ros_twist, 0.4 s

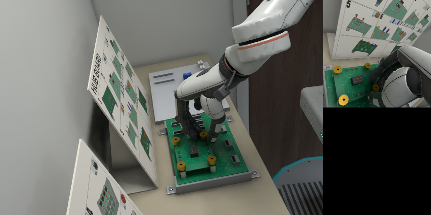R 524 215 60, 0 0 -100, 79 -62 0, 24, tips 21 44 177, 34 88 178, 9 89 178, -14 58 89, -31 56 80. Camera 528 809 561, 11 -82 -57, -99 -2 -17

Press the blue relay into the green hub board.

twist: {linear: {x: -0.004, y: -0.006, z: 0.007}, angular: {x: 0.00, y: 0.00, z: 0.00}}
gripper: {position: 0.023}
thumb: {thumb_x: 0.000, thumb_y: 0.000, thumb_z: 0.000}
index: {index_x: 0.000, index_y: 0.000, index_z: 0.000}
middle: {middle_x: 0.000, middle_y: 0.000, middle_z: 0.000}
ring: {ring_x: 0.000, ring_y: -0.001, ring_z: 0.008}
little: {little_x: 0.001, little_y: -0.001, little_z: 0.009}
